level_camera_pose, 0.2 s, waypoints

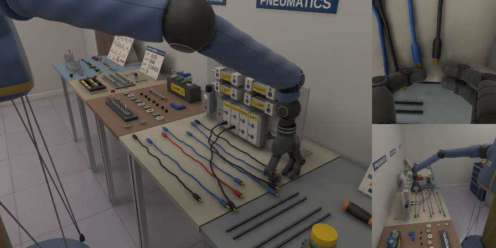R 324 636 860, 3 100 -4, 85 -1 52, 26, tips 0 -25 159, 15 23 160, -15 24 160. Base. Camera 639, -1 43 90, 100 3 0
R581659465503600496585499552026t500500500i500500500m500500500 B500500500

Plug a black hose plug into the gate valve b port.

R576659473502600496584500554026
